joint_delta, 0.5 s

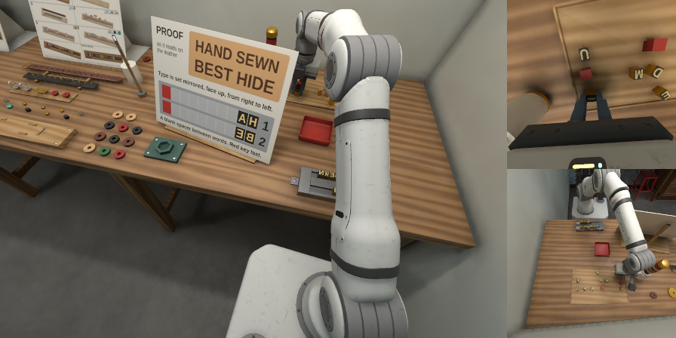R joints -18 48 61 0 71 22, 709 214 26, 0 0 -100, -7 -100 0, 17. Torso joints 362. Base. Camera -8 170 541, 54 16 -83, 29 -96 0

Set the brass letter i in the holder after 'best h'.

R500487474500539500493 B500500500
